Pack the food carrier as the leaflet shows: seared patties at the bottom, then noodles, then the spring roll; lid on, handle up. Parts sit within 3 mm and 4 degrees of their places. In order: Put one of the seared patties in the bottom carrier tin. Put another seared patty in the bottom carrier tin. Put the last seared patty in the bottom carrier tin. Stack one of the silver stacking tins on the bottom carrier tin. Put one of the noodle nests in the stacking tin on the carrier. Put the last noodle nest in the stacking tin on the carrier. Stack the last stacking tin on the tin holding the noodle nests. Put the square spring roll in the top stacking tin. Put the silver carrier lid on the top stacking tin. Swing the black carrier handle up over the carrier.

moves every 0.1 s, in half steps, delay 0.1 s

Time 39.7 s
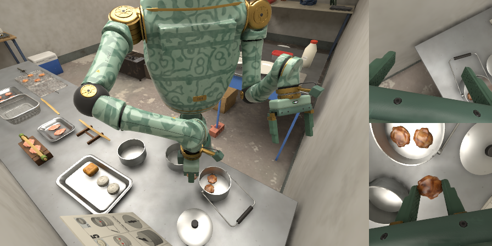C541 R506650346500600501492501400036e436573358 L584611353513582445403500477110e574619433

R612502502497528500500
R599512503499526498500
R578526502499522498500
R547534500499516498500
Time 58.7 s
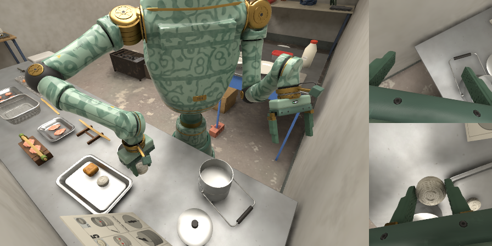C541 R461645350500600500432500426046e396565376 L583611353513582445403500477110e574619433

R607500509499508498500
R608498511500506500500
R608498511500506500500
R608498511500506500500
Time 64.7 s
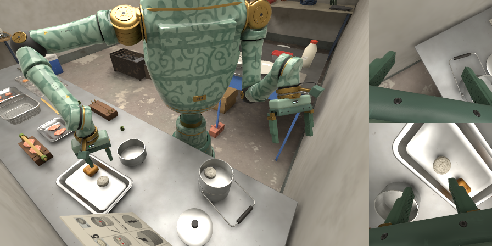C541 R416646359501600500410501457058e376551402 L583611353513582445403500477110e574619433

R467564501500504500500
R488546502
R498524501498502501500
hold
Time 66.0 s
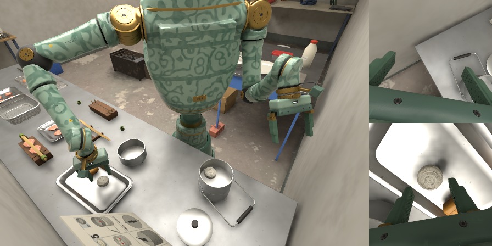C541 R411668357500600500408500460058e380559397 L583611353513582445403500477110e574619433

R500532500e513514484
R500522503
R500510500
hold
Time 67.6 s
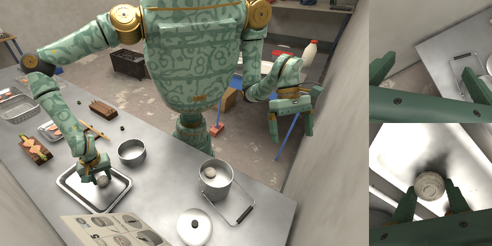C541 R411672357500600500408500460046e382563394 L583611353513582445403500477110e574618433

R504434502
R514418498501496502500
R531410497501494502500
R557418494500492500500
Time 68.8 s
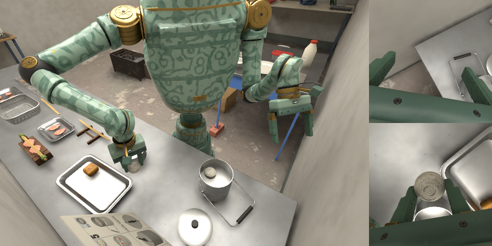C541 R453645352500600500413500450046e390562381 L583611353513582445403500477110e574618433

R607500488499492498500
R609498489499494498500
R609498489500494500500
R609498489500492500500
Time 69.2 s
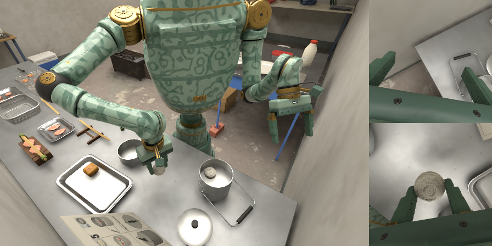C541 R479645350500600500416500445046e412569365 L583611353513582445403500477110e574619433

R609500489499492498500
R609498489499494498500
R609498489499494498500
R610498488499494498500
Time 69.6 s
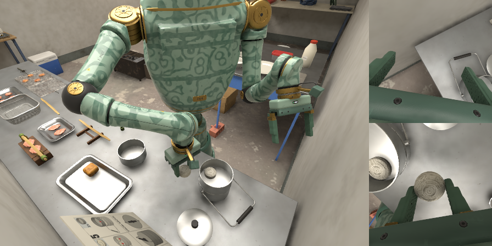C541 R499645347500600501419500442046e428572359 L583611353513582445403500477110e574619433

R607498488499492498500
R606498489499492498500
R599498490499494498500
R574498492499496498500
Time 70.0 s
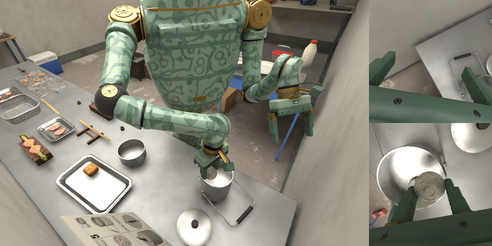C541 R522645345500600501422500437046e450573357 L584611353513582445403500477110e574619433

R547498494
R523500496
hold
hold
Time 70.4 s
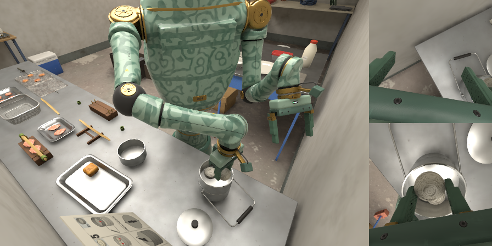C541 R531645344500600500423500436046e462573358 L584611353513582445403500477110e574619433

hold
R495512504
R495528507
R494546505
R497558503
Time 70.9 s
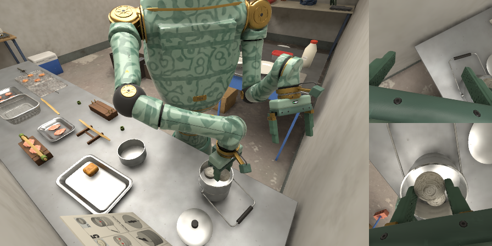C541 R530648344500600500423500436046e462575358 L584611353513582445403500477110e574619433

R500552500
R501538502
R501526502
R498520501
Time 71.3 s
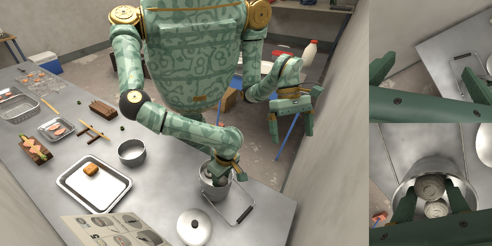C541 R530658345500600500423500436046e464580361 L584611353513582445403500477110e574619433

R498512501
hold
hold
R500500500500500500514
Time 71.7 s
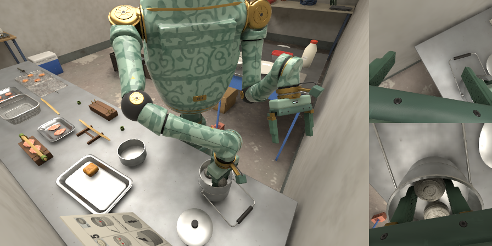C541 R530661345500600500423500436046e464582362 L584611353513582445403500477110e574619433

R500498500500500500505
hold
hold
hold
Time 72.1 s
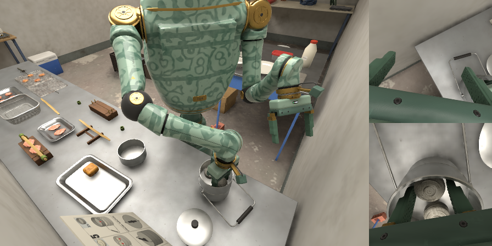C541 R530661345500600500423500436051e464582362 L584611353513582445403500477110e574619433

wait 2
R498482501
R498464501
R500446500
R498436501501498502500
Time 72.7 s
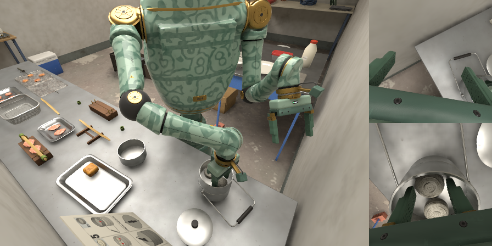C541 R530657345500600500423500436051e463580361 L584611353513582445403500477110e574619433

R490432503501494502500
R477438507500492500500
R449458517500488500500
R421478524501484502475
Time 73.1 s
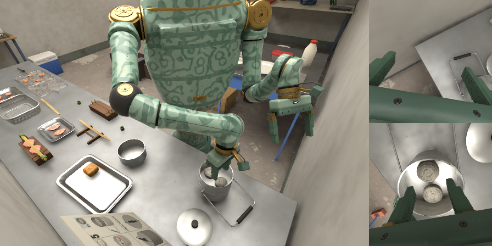C541 R527643346500600499426500433051e455571356 L584611353513582445403500477110e574619433

R402492530501480502500
R392498533503478500500
R389502536502478499500
R389502536500478500500
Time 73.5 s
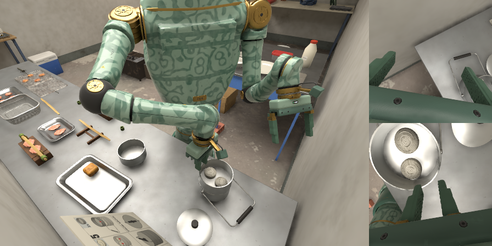C541 R509641351500600500435500424026e439568356 L584611353513582445403500477110e574619433

R388502534501478502500
R388500534501478502500
R386500536501478502500
R388500537501478502500
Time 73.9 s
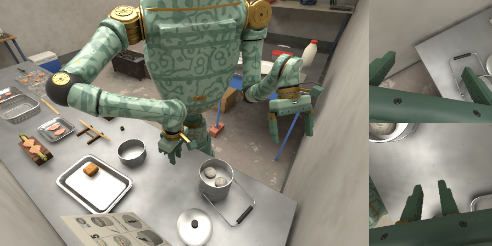C541 R486641358500600499447500415026e417565361 L584611353513582445403500477110e574619433

R389500536501478502500
R389502536501478502500
R388502534501478502500
R391506535500478500500
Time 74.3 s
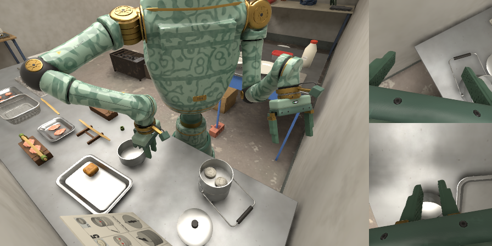C541 R463641366500600500462500408026e396559374 L584611353513582445403500477110e574619433

R395518534500478500500
R402534533501478502500
R421558524501480502500
R445576518500482500500
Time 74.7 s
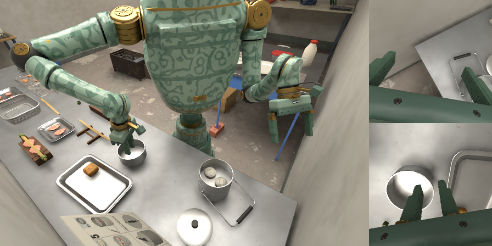C541 R440645373500600500477500403026e381554393 L583611353513582445403500477110e574619433

R468570509500484500500
R485548504500490500500
R497522503500496500500
R500506503
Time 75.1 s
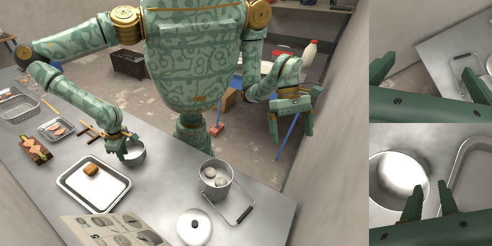C541 R432659375500600500488500401026e380557394 L583611353513582445403500477110e574619433

hold
hold
R506510500
R511520501
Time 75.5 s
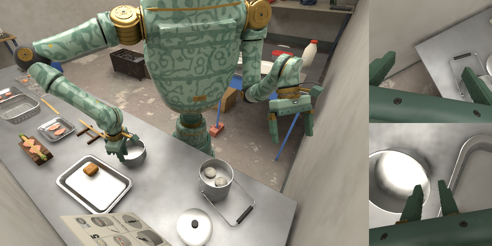C541 R432660375500600500489500401026e381558394 L583611353513582445403500477110e574619433

R510532502
R504538502
R500536500
R500526500
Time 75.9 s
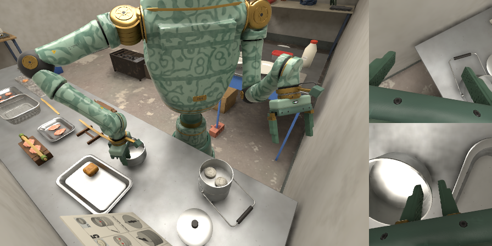C541 R434667376500600500489500401026e383561391 L584611353513582445403500477110e574619433

R500512500
hold
hold
R500500500500500500474
hold
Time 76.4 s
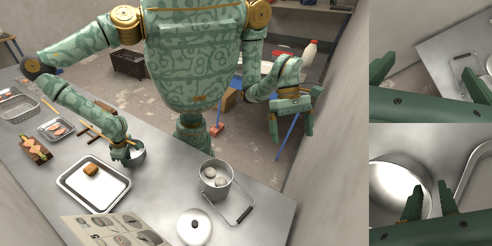C541 R434669376500600500489500401026e385563389 L583611353513582445403500477110e574619433

hold
hold
hold
hold
R498482501
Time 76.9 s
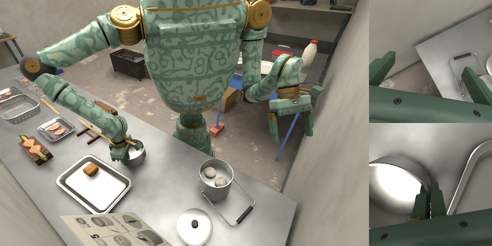C541 R434669375500600500489500401004e385563389 L584611353513582445403500477110e574619433

R500466500
R503448500500502500500
R506432500500506500500
R512414498500516500500
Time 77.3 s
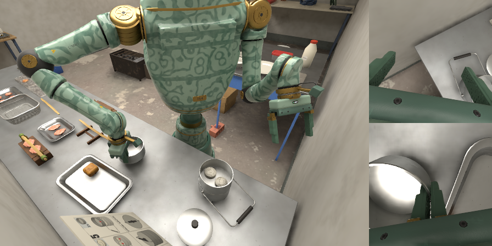C541 R434661375500600500488500401004e381558393 L583611353513582445403500477110e574619433

R525406492500526500500
R548412486501530502500
R570426480501530502500e524496454
R589448475501530502500e548508423
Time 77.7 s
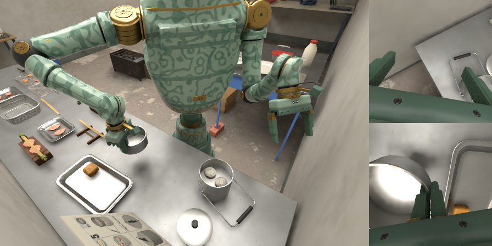C541 R439645374500600499472499404004e380555395 L583611354513582445403500477110e574619433

R599466472500530500500e564516412
R603482471500530500500e576522410
R606490471502528499500
R606496471500528500500
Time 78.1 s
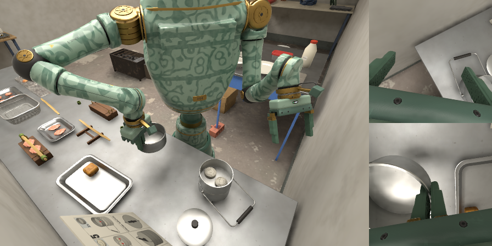C541 R459637368499600500452500412004e392557377 L584611353513582445403500477110e574618433

R608498469499530498500
R607498472499530498500
R607498472499530498500
R606498471500530500500
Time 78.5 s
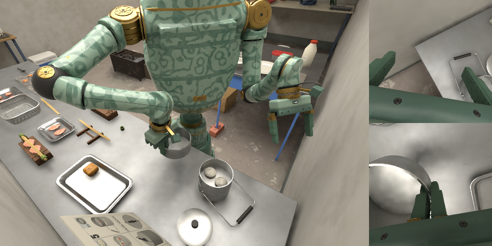C541 R482636362499600500434500425004e412564363 L584611353513582445403500477110e574619433

R606498468500530500500
R606498468499528498500
R606500471499528498500
R602500472499528498500
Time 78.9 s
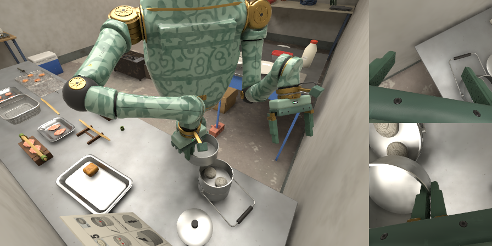C541 R504636355499600501419500441004e434568356 L584611353513582445403500477110e574619433

R595500473499528498500
R573498478499522498500
R547498484499514498500
R521498490
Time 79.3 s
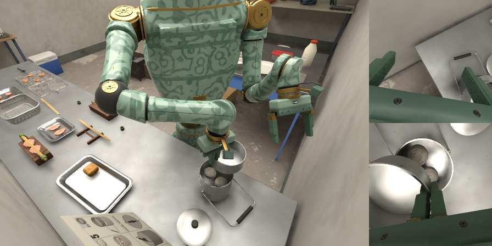C541 R525636349499600501409499459004e455570356 L584611353513582445403500477110e574619433

hold
R500500500
hold
R497500500
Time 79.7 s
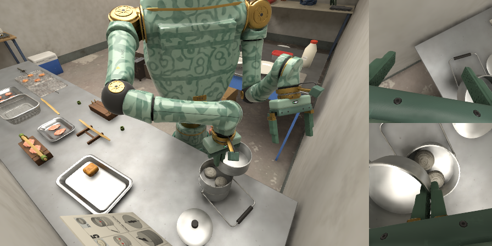C541 R526636349500600500408500460004e456570356 L583611353513582445403500477110e574619433

R485502494
R470506489
R452510480
R441512477
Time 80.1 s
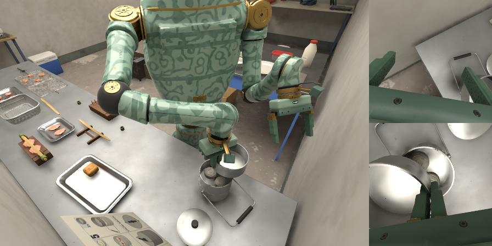C541 R522637347500600500408500460004e453570356 L584611353513582445403500477110e574619433

R449514480
R466516487
R482516494
R493516498
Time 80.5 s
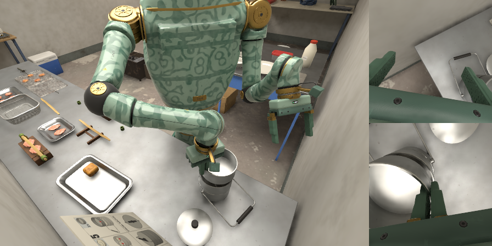C541 R513641343500600500408500460004e444571356 L583611353513582445403500477110e574619433

R498516501499500498500
R500514500
R500508500
hold
